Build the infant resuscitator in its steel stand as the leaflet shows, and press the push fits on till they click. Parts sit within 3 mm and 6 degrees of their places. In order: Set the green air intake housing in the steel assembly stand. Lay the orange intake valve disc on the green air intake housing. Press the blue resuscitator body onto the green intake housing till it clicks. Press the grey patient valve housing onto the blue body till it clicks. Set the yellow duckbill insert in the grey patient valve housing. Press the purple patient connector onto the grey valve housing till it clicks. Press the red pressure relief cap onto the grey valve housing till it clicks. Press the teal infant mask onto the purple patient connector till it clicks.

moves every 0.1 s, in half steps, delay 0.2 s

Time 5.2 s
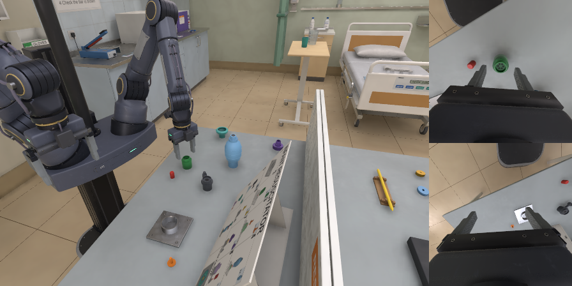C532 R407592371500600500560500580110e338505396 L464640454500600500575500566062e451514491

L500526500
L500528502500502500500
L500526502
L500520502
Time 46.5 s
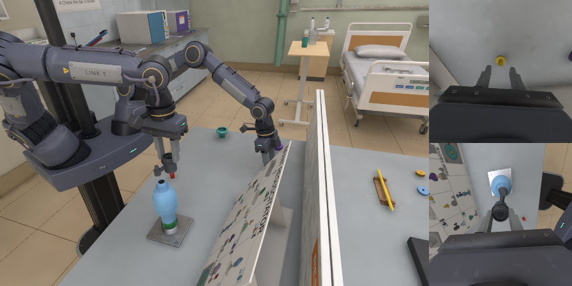C532 R464594383500600500406500535035e386525380 L548645440518598488556500583041e481549486

R482510476500476500500
R490514490500486500500
R496512498
hold
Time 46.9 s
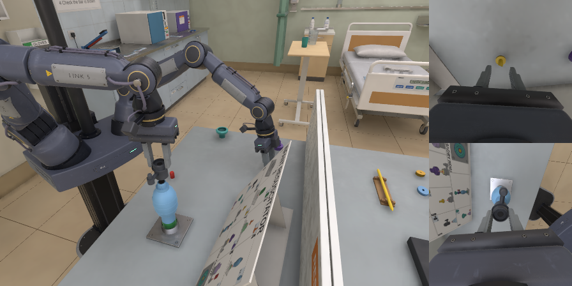C532 R460594375500600500401500512035e382525376 L548645440518598488556500583041e481549486

hold
hold
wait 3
R496508500
R494516498498500498500
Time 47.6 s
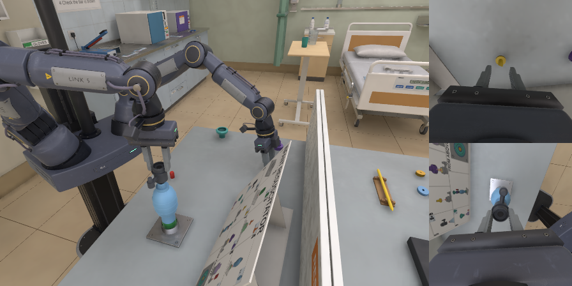C532 R460596375499600499401500511035e382526376 L548645440518598488556500583041e481549486

R494518498
R496514500
hold
hold
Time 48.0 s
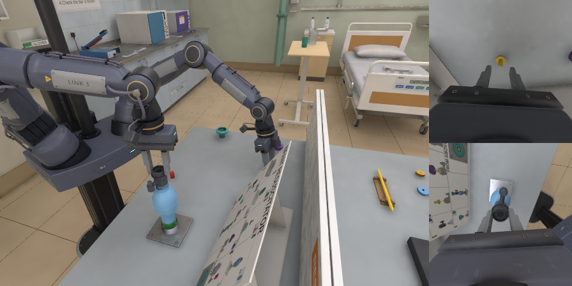C532 R459599375500600499401500511035e382526375 L548645440518598488556500583041e481549486

hold
R496508500502500500500
R496518500
R496524500
R496522500500500502500
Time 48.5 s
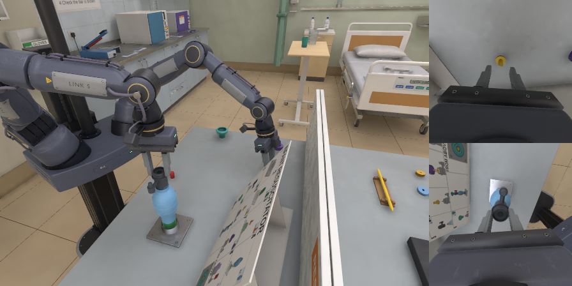C532 R459600375500600499401500511035e382526375 L548645440518598488556500583041e481549486

R498530500
R498534500
hold
R494532498
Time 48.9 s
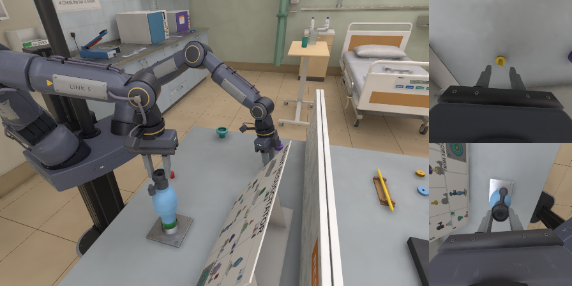C532 R459602375500600499401500511035e383527374 L548645440518598488556500583041e481549485

R494524498
R494514498
R494508500
R494502500
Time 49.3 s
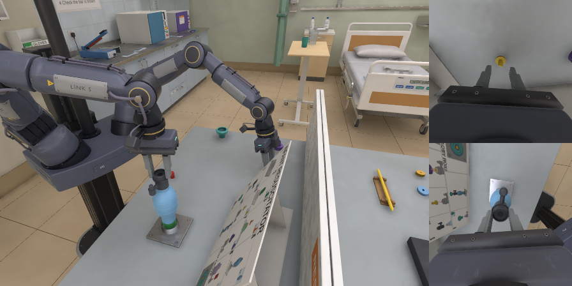C532 R459602375500600499401500511035e382527374 L548645440518598488556500583041e481549485

hold
hold
hold
hold
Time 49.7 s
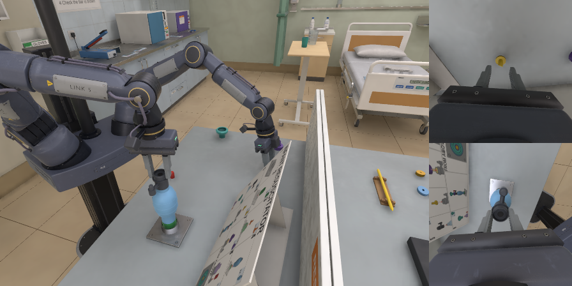C532 R459601375500600500401500511035e382527374 L548645440517598488556500583041e481549486

R498498500500500500500
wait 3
R498498502500500500518 L496512502500500500494
L496524502
L496530502
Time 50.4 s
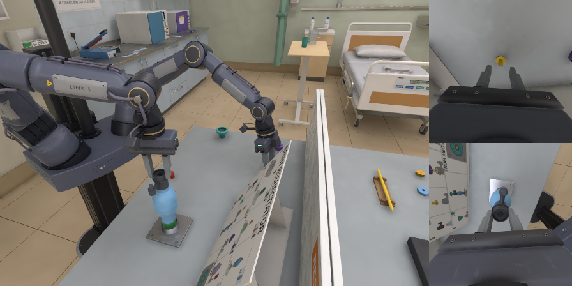C532 R459601375500600499401500511035e382526374 L548645440518598488556500583041e481549486

L496526502500498500500
R496498500 L496520502
L498512500
hold
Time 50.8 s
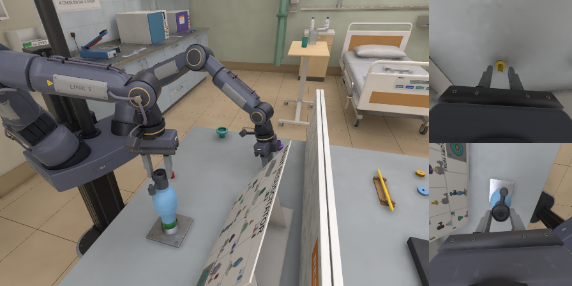C532 R459601375500600499401500511053e382526375 L548651440517598489555500583035e482552485

R498500500
hold
hold
R494488500500504502500 L498498500500500500475
R490474500498510502500
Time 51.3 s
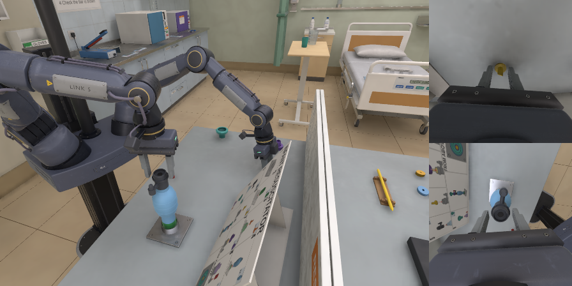C532 R459601375500600500401500511053e382526374 L548652440517598489555500583035e483553485

R474464496498522502500
R460462493500532500500
R450466491500538500500
R448472489500540500500
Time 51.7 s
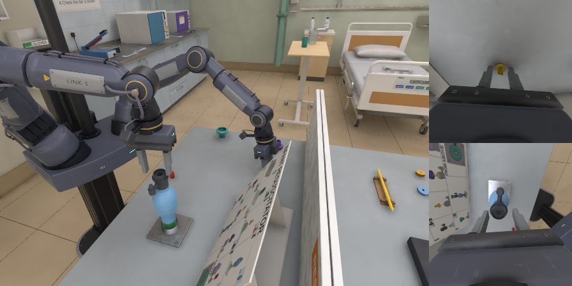C532 R456596374499600499402499522053e378523376 L548652440517598489555500583020e483553485

R450478489500540500500
R452480489500538500500 L498496500
R452482491500538500500 L496484500
R452482491500538500500 L492468496
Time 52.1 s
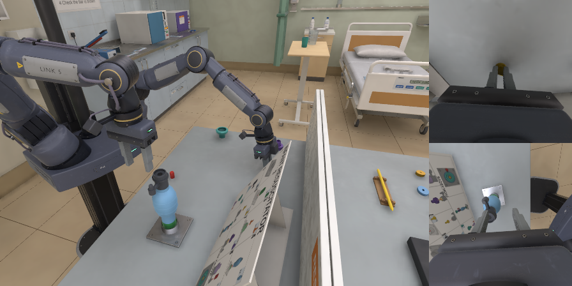C532 R446591372499600499413500549053e368517379 L548652440517598489555500583012e483553485

R452482491500540500500 L474452484500496498500
R454482491500540500500 L453442469500492500500
R454484491500540500500 L435442457500490500500
R454484491500538500500 L427446449500488500500
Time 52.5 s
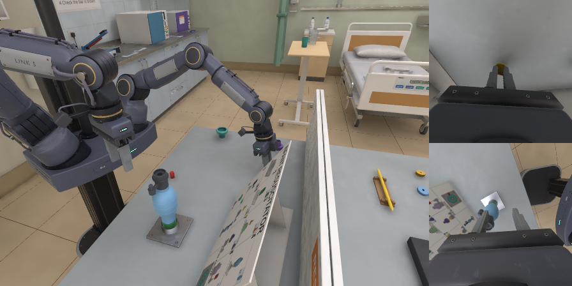C532 R436587370499600499431500572053e359512382 L544645438518598489554500584012e478545483

R454482491500538500500 L423448445500488500500
R454482489500538500500 L423448445500488500500
R454482491500540500500 L423450445500486500500
R452482491500540500500 L421448445500486500500
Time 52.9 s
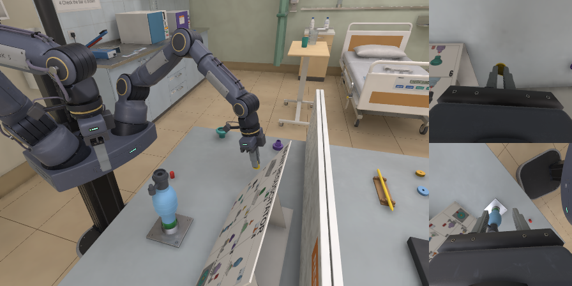C532 R427584368499600499454500589053e351509386 L529634426519598490546500589012e468533478

R450480491500540500500 L419448445500486502500
R448480491500538500500 L423450447500484502500
R448480489500536500500 L421448445500484500500
R452482491500530500500 L421450447500486500500
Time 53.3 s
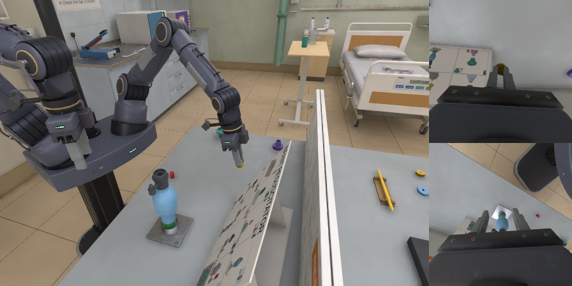C532 R417580366499600500482500598053e342507391 L512623414519598492536500593012e457525472

R464486495500522500500 L423450447500486500500
R478490498500514500500 L425450445500486500500
R488496500 L421448443500484500500
L423450445500486500500
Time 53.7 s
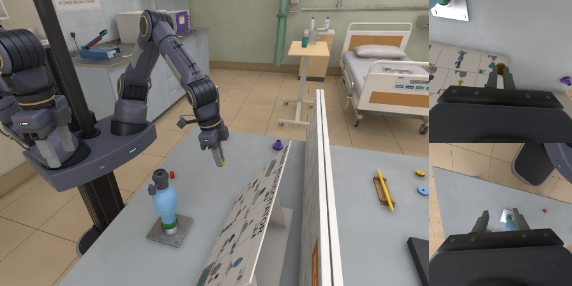C532 R408577364500600500502500600053e337506395 L496612403521598494526500597012e446521466

L423450447500486500500
L421448447500486502500
L423450449500488502500
L425452449500490500500
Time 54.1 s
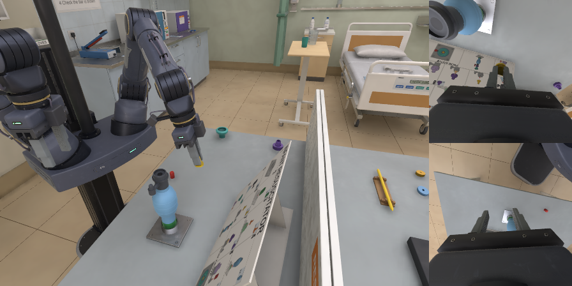C532 R407576363500600500504500600053e336506395 L479602390521598497515500599012e437519460

L431458451500490500500
L441470459500492500500
L455488469498494500500
L468502479498496500500
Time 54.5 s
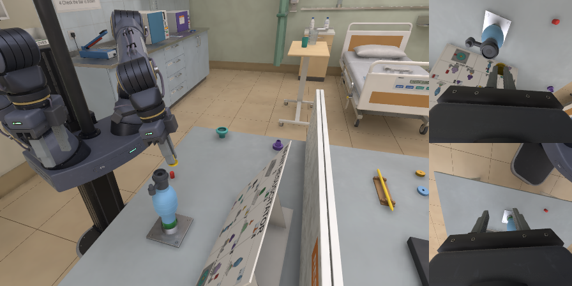C532 R407576363500600500504500600053e336506395 L464592379521598499507500600012e429521453

L484512492
L494514500
L498510502
L500502502
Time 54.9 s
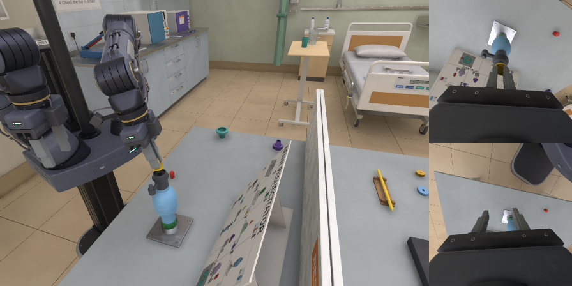C532 R407576363500600500504500600053e336506395 L459593375521598499505500600012e427522451

hold
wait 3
R502498506 L502500506
hold
L502498506
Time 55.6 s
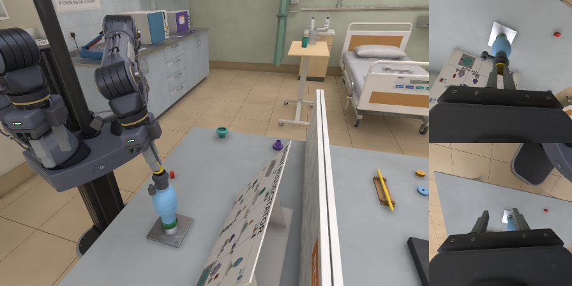C532 R407576363500600500504500600053e336506395 L458594375521598499505500600012e427523451

hold
hold
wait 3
L500502502500498500500
L502506502
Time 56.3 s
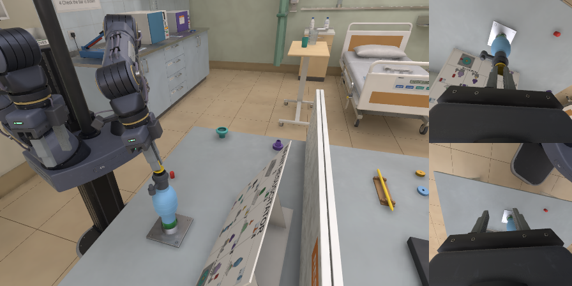C532 R407576364500600500504500600053e336506395 L459594376521598499505500600012e427522451

L502510502
L500508502
L500508502
L500508502
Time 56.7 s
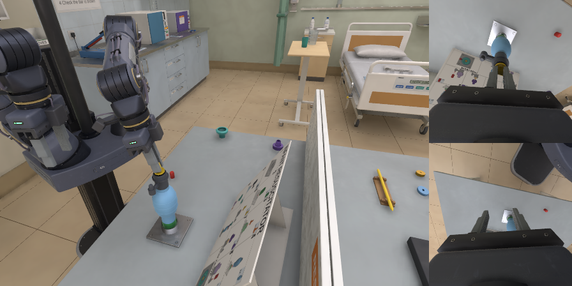C532 R407576364500600500504500600053e336506395 L459596375521598499504500600012e427523450

L500508504
hold
hold
hold
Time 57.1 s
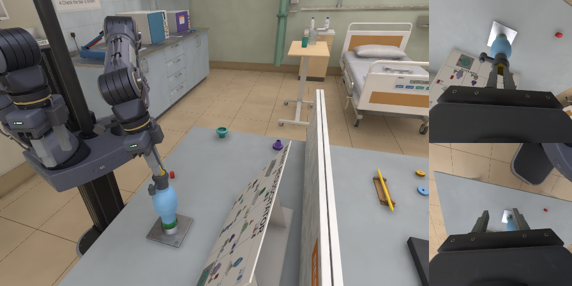C532 R407576364500600500504500600053e336506395 L459598375521598499504500600012e427523450

L500500502500500502532
hold
hold
hold
hold
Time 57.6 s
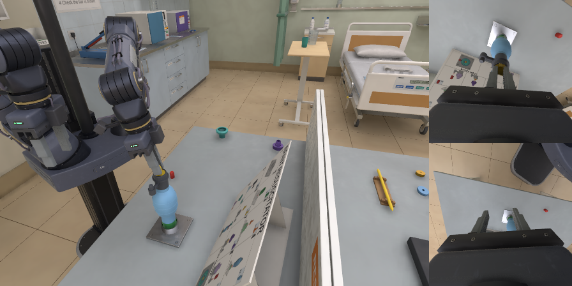C532 R407576364500600500504500600053e336506395 L459598375520598499504500600023e428523450

hold
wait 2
L500488504
L500474504
L506462508
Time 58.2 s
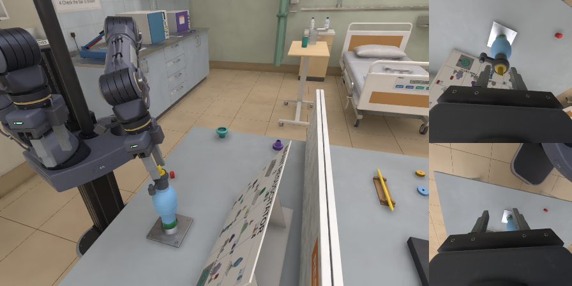C532 R407576364500600500504500600053e336506395 L459598375520598499504500600044e428523450

L516456520
L535468539500502498500
L557490561500504500500
L571510575500504500500e541476555
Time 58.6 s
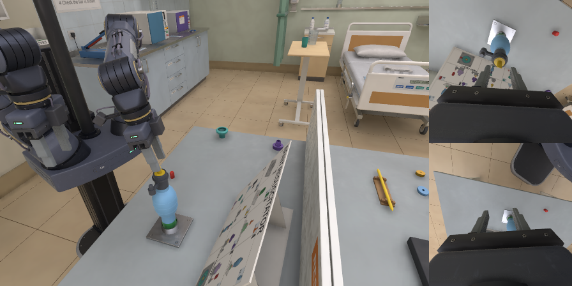C532 R407576364500600500504500600053e336506395 L462590378520598499504500600044e429520454

L575524579500504500500
L573532579500506500500
L573534579500506500500
L574534583500506500500
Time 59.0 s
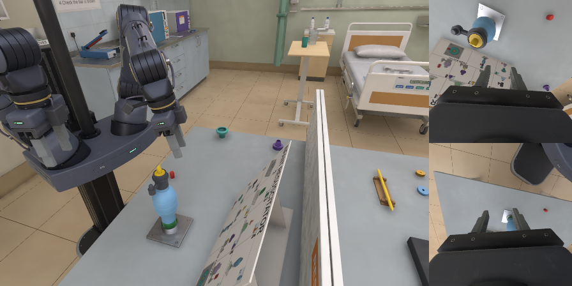C532 R407576364500600500504500600053e336506395 L475592391520598498507500600044e435516463

L573534579500506500500
L575534579500506500500
L575534579500506500500
L573534577500506500500
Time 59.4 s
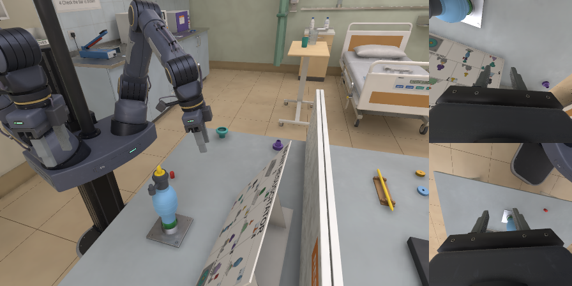C532 R407576364500600500504500600053e336506395 L490600407520598497512500599044e442515473

L575534579500506498500
L573534579500506498500
L573534581500506500500
L573534579500506500500
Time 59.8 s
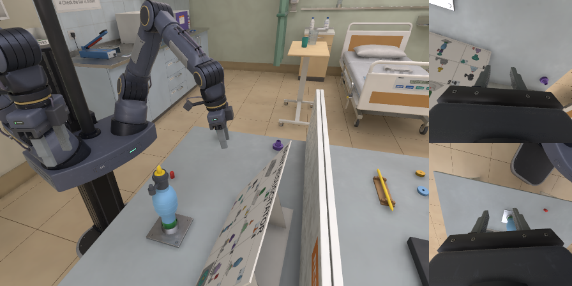C532 R407576364500600500504500600053e336506395 L508609426520598496517500599044e452516482

L573534577500506500500
L575534577500506500500
L575534579500506500500
L575534579500506498500
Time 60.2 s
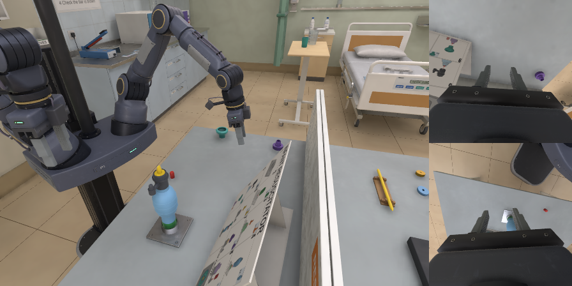C532 R407576364500600500504500600053e336506395 L524616442519598496521500598044e460521489

L575536579500506498500
L573534577500506500500
L573536579500506500500
L573534577
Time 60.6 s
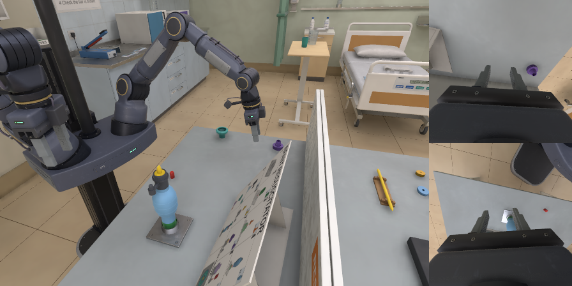C532 R407576364500600500504500600053e336506395 L538623457520598495525500597044e467526493

L573534575500504498500
L569534573500506498500
L559532565
L547534553500502500500
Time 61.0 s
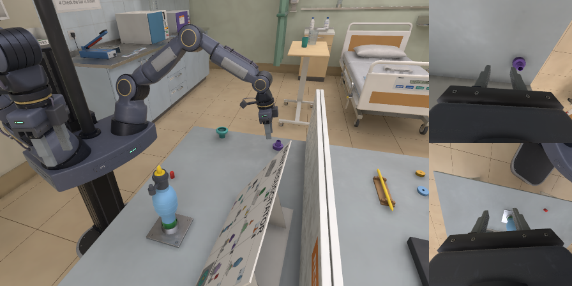C532 R407576364500600500504500600053e336506395 L556632475519598494529500596044e479541501

L533536537500502500500
L520534522
L508524510
L500512502
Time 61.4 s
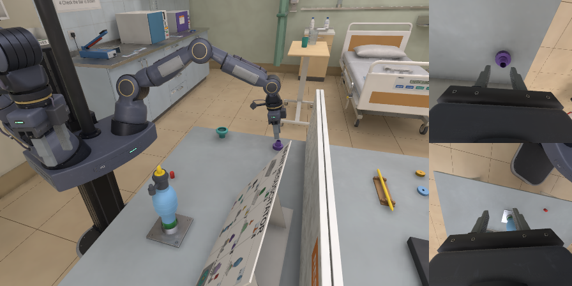C532 R407576364500600500504500600053e336506395 L566640485519598493531501595044e485552504

L498504498
L498500500
hold
hold
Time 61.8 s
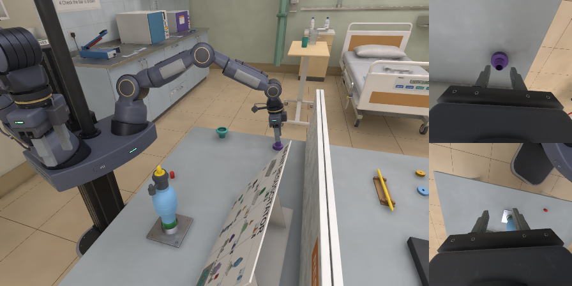C532 R407576364499600500504500600053e336506395 L567643486519598493531500595044e485553504

hold
hold
L496496498
hold
L496498498
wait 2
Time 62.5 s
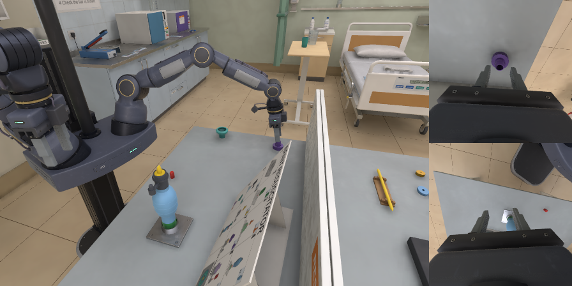C532 R407576364499600500504500600053e336506395 L566643485519598493531500595044e485552504

L498506500500502498500
L498516498
L498520498
L498518498
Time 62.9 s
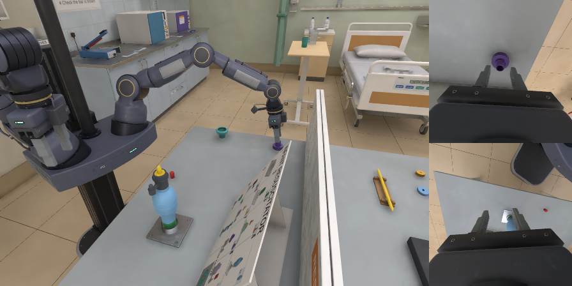C532 R407576364499600500504500600053e336506395 L566645485520598493532500595044e485553504

L498514500
L498508500
L498502500
hold
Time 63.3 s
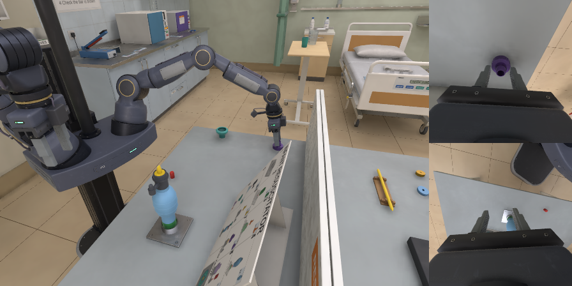C532 R407576364499600500504500600053e336506395 L566648485520598493532500595044e486555504

hold
hold
L498496500500500500460
L498496500500500500460
L498498500500500498460
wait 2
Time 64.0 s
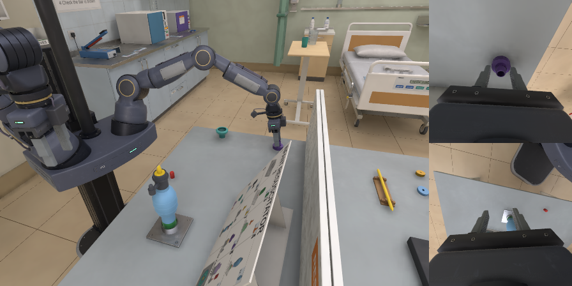C532 R407576364499600500504500600053e336506395 L566648485520598493532500595044e486555504

L498498500500500502469
hold
hold
L496490500
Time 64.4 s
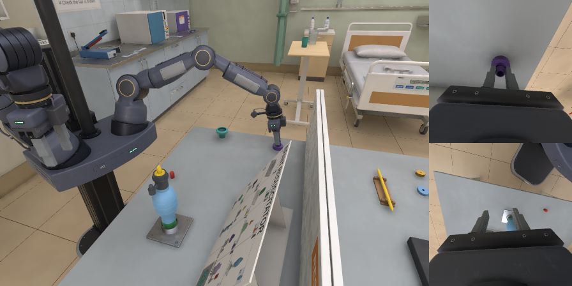C532 R407576364499600500504500600053e336506395 L566648485519598493532500595021e486555504

L496476498500502498500
L484460486
L465448467500504500500
L447444447500506500500
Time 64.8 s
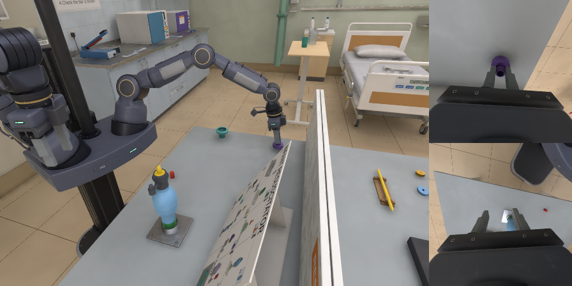C532 R408576364499600500504500600053e336506395 L565644484520598493533500594021e485551504

L433448435500508500500
L427454429502510502500
L425456425500510502500
L425458427500510500500
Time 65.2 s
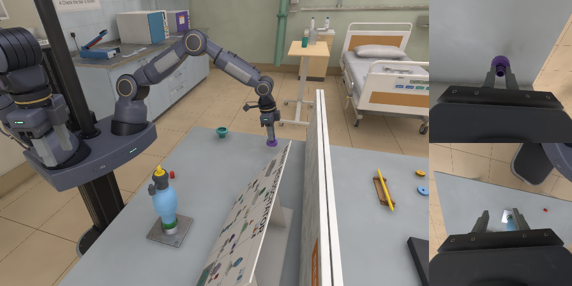C532 R407576364499600500504500600053e336506395 L552633471520598492538500592021e477537500

L425456427500510500500
L425454427500510502500
L425456427500510502500
L427458429500510500500
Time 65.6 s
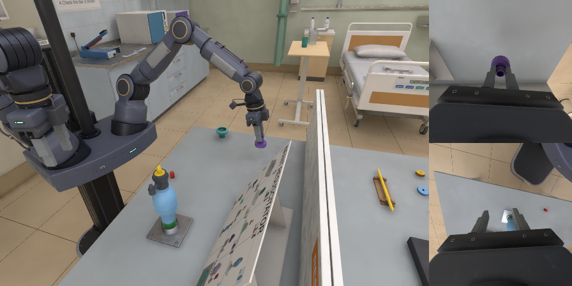C532 R407576364499600500504500600053e336506395 L537624455519598491545500589021e468527495

L427458427500512500500
L425456427500512500500
L425456427500510500500
L427456429500510500500e472482485
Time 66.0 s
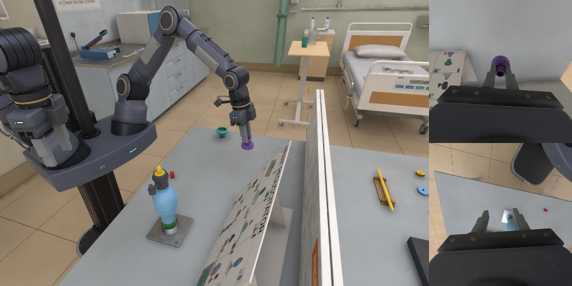C532 R407576364499600500504500600053e336506395 L521615439518598490552499585021e459520491

L427456427500512502500
L425456427500512502500
L427458427498512500500
L425458427498512500500
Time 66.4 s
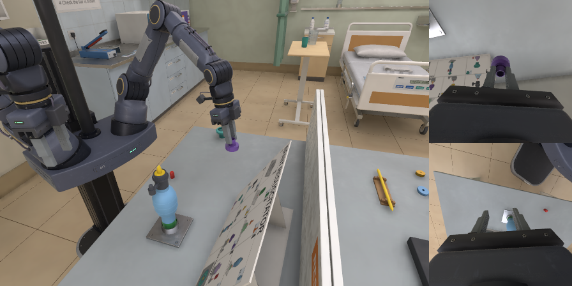C532 R407576364499600500504500600053e336506395 L506606424517598489559499581021e453516487

L427458429500510500500
L425458429500510500500
L425456427500510500500
L427456427500510500500
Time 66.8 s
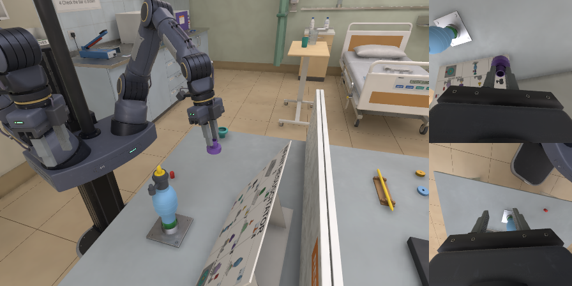C532 R407576364499600500504500600053e336506395 L491598408516598487565499576021e447514481

L427456427500510500500
L427456429500510500500
L427458431500510500500
L431462435498508502500
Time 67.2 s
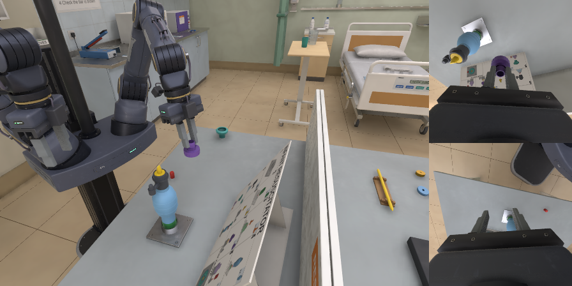C532 R407576364500600500504500600053e336506395 L475588392515598486570499571021e442514473

L437468439498508502500
L449480449500506500500
L463498463500504498500
L476510478
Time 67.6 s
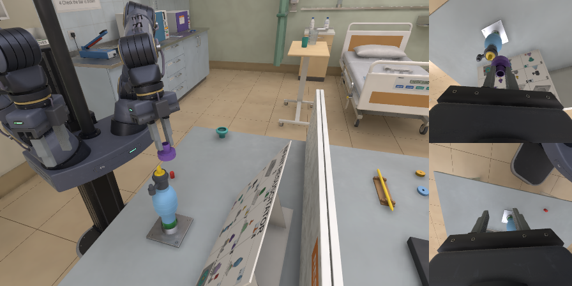C532 R407576364500600500504500600053e336506395 L462582378514598485574499567021e437517464

L488516492498502500500
L498514500
hold
hold
